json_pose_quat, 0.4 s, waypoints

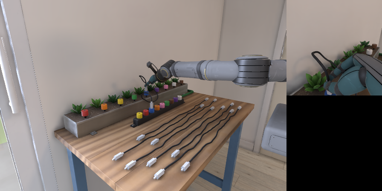R 725 100 131, 71 23 -66, 34 -94 5, 0, tips 16 31 104, 17 46 105, 5 37 55. Base. Camera 128 773 354, 65 -70 -30, -73 -68 -1
{"arm": {"position": [0.725, 0.100, 0.131], "rotation": [0.049, -0.896, -0.169, -0.407], "gripper": 0.000, "thumb": [0.016, 0.031, 0.104], "index": [0.017, 0.046, 0.105], "middle": [0.005, 0.037, 0.055]}, "base": [0.000, 0.000, 0.000]}

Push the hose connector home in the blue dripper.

{"arm": {"position": [0.725, 0.100, 0.114], "rotation": [0.050, -0.899, -0.168, -0.402], "thumb": [0.015, 0.048, 0.098], "index": [0.017, 0.029, 0.098], "middle": [0.005, 0.038, 0.052]}, "base": [0.001, 0.000, 0.000]}
